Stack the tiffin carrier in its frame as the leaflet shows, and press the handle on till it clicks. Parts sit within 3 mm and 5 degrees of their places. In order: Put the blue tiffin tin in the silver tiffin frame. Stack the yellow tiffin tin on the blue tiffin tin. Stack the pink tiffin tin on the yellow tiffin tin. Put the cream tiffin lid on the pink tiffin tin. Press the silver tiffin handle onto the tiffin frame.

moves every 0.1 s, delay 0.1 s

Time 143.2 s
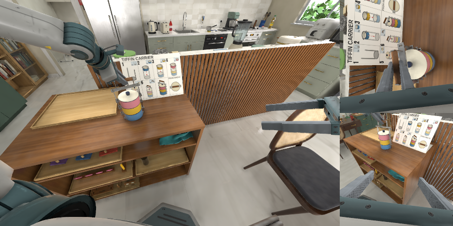C544 R577571316431554548564516575128e647606246 L440575381507577563539556427017e371489293

L499507498
L499507498
hold
L500503499
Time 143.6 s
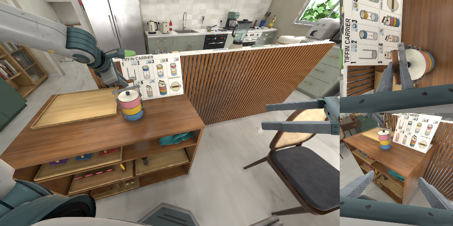C544 R577571316431554548564516575128e647606246 L440577381507578563539556427017e371490294

hold
hold
hold
L499502499
L499505499
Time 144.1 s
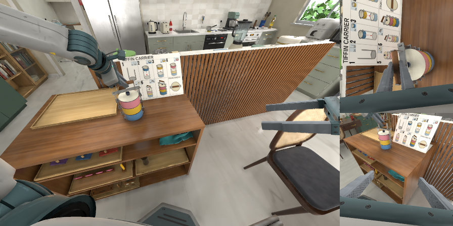C544 R577571316431554548564516575128e647606246 L440578381507578563539556427017e371490295

L499508500
L500509500
L500512500
L500515501
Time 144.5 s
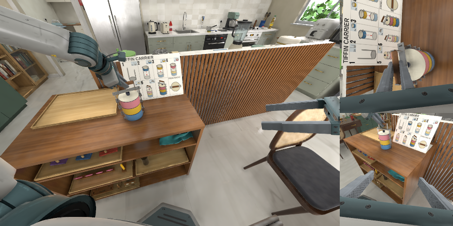C544 R577571316431554548564516575128e647606247 L440579382507577563539556427017e371491296

hold
hold
L499511500
L499508500
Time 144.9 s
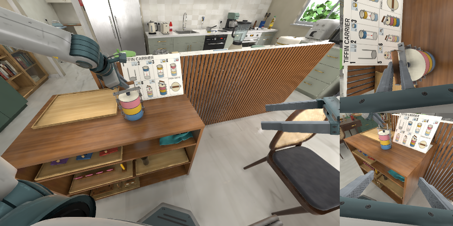C544 R577571317431554548564516575128e647607248 L440579382507576565539558428017e371492297

L499505499
L499501499
L499498499
L499495498
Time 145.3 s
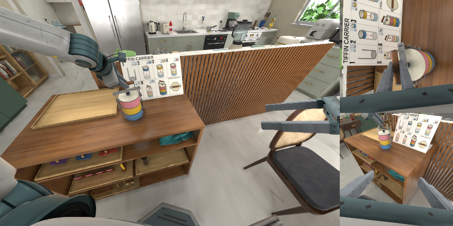C544 R577571317431554548564516575128e647607247 L440579382507577564539557427017e371491296

hold
L500495498
hold
hold
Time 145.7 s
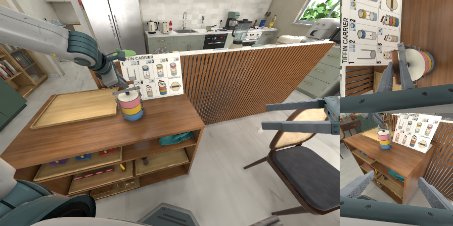C544 R577571316431554548564516575128e648606246 L440579381508578563539556427017e371491294

hold
hold
hold
hold
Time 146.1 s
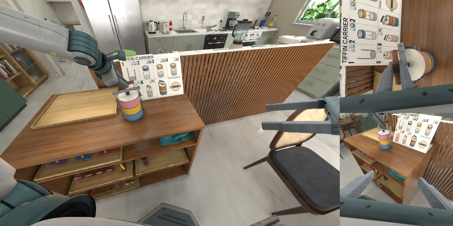C544 R577571316431554548564516575128e648606246 L440579381507578562539555426017e371490295

L500496498
L500497498
L500499498
L500500498
L500500498
L500499498501500500525
hold
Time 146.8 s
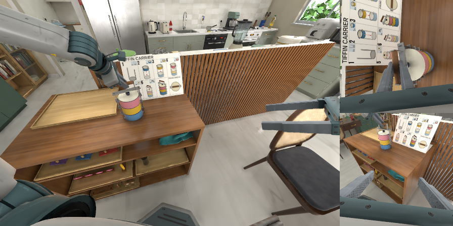C544 R577571316431554548564516575128e648606246 L440579381507578563539556427017e371491295

hold
L499501499
L498497496
L498488489
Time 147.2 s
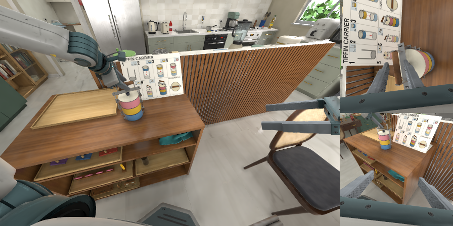C544 R577571316431554548564516575128e647606246 L440579381507577563539556427042e371491295

L497476480
L497463472
L496455467
L496452466
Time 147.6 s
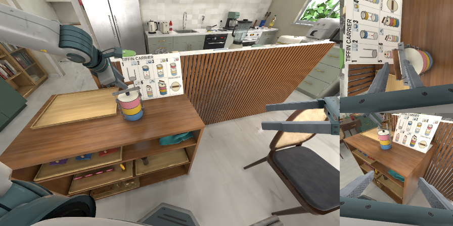C544 R577571316431554548564516575128e647606246 L439573377508577563539556427042e369489289

L496456470
L497464476e498489469
L498475484
L499485491
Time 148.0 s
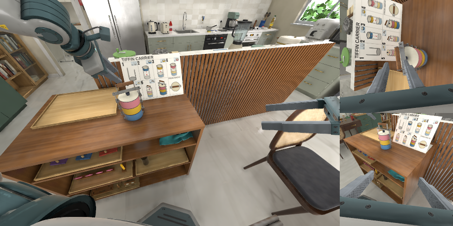C544 R577571316431554548564516575128e647606247 L438560368508577564539556427042e366485277

hold
hold
hold
hold
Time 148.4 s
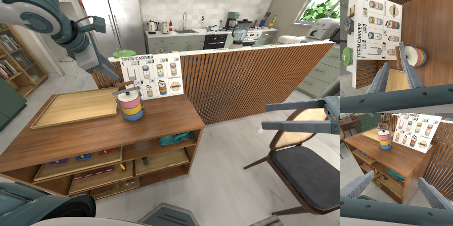C544 R577571316431554548564516575128e647606247 L438556365507577563539556427042e366484274

hold
hold
hold
hold
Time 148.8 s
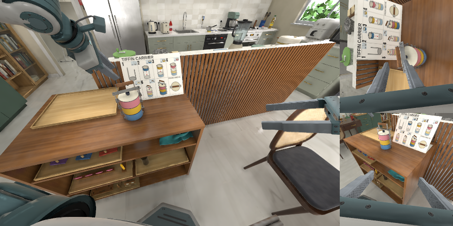C544 R577571316431554548564516575128e648606247 L438556365507577563539556427042e366484274

hold
hold
hold
hold
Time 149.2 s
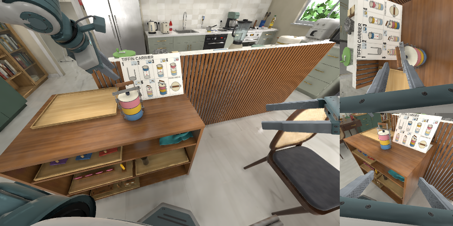C544 R577571316431554548564516575128e648606247 L438556365507577563539556427042e366484274

done
